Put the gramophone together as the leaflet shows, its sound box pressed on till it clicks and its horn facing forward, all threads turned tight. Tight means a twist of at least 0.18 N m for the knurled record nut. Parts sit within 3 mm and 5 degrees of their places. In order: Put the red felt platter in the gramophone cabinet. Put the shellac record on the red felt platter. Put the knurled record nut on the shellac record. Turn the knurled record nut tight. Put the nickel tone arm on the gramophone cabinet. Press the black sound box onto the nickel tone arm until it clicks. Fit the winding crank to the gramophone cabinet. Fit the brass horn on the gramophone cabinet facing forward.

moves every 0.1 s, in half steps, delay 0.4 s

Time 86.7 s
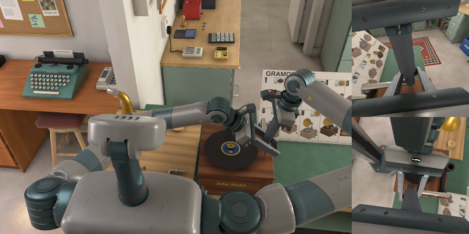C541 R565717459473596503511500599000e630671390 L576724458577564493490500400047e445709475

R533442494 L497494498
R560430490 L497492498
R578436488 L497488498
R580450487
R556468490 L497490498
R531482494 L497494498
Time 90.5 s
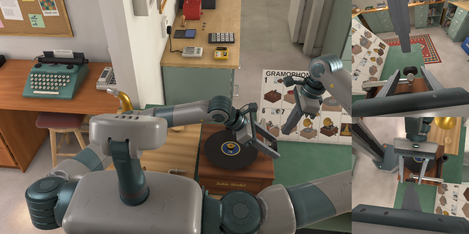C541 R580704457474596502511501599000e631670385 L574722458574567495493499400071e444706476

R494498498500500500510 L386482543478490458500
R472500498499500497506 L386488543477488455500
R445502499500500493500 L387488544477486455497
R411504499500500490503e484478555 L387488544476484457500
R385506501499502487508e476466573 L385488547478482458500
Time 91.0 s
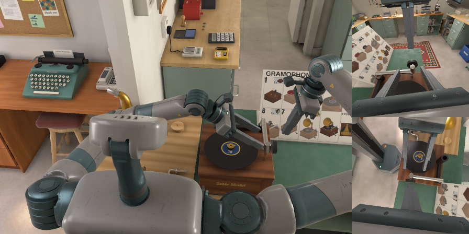C541 R580704457474596502511501599000e631670385 L556713463584554494497493400071e421716479

R368510502497502486500 L385490547478480458500
R362514500497502486504 L385490547478478458500
R362518500497502486500 L385490547478476458500e385580414
R362522500497500486503 L384490549479476459500
R362528500499500487500e431464622 L384490549478474461500
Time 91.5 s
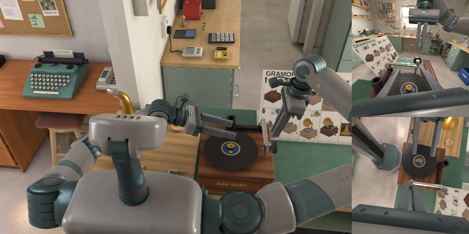C541 R566705458479598502511500599010e628666395 L534711472596527497503477403068e394737468

R362534500499500487504e420462624 L383490551480472462500
R365538499499502487500 L383490551479470464500
R366540500500502486503 L382492552479468464500
R366546500499502487500 L382492552481466465500
R369550500499500487503 L381494554481466465500
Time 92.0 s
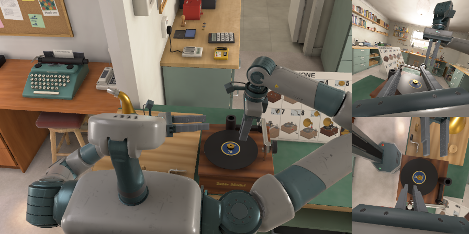C541 R540710458489599500512501599021e617658418 L512709482599501511510461408068e372751451

R370554498499500487500e366492617 L381494554481464468500
R372556499499500487503e360494608 L381496554480464469500
R375560499499502487500e354500599 L379496553480462469500
R376564500499502487504 L379498553480460472500
R379570499499502487500 L379498553480458472500e562570395
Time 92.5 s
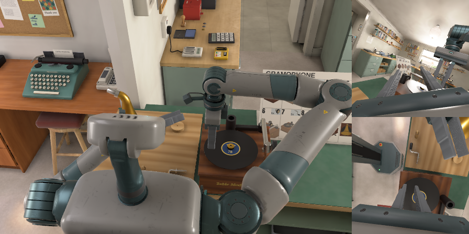C541 R514718459499600500513501599027e594653443 L489708493592481533518446418068e362763430

R381574501499500487503 L378500554481456475500e580566405
R384576500500500490500 L376500553481456475500
R388578501500500490500 L375502555481454478497
R396582499500502490500 L376502553482454480500
R411586499501502491500 L374502552481454482500e624538461
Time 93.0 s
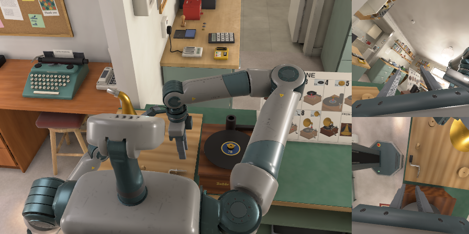C541 R489731459509600498514501599037e564655461 L465708503576471558526431432068e369776410

R439582497 L374504552482452483500e621528479
R468570497501500498503 L373504551481452485500
R489546498 L376504550482450488500e640512511
L377504549484450489500e653502528
L390504543485456490500e652492536
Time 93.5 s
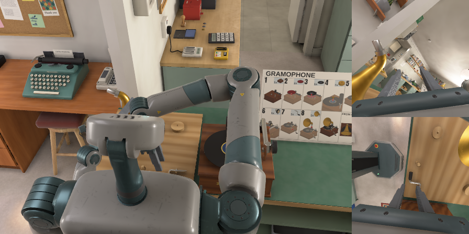C541 R468747460517598497515500599037e538664469 L440708514551470581533420450065e389785399

L409506534487462491500e637486541
L441504522e598486534
Le562488523
L491498503497494498500
hold
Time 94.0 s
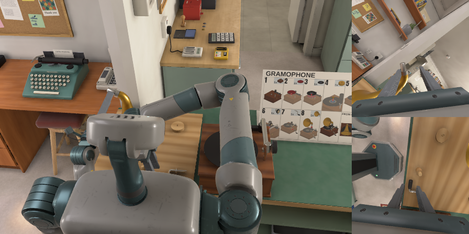C541 R466755460517598497515500599040e536668470 L416709524521477595539413470065e413786402

hold
L501498498
hold
hold
R502500497 L504498498
